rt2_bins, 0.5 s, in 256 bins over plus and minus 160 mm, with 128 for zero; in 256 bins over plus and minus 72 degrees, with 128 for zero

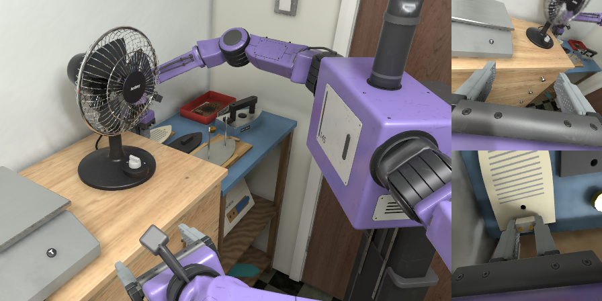R 571 -507 36, -4 -6 -100, -81 58 0, 27. L 511 301 320, 35 -87 -36, -87 -44 22, 94. Base. Camera 495 757 775, -14 -84 -52, -99 13 5

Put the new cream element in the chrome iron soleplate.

0 88 151 182 128 128 126 255 128 128 128 128 128 128 0 128 128 128
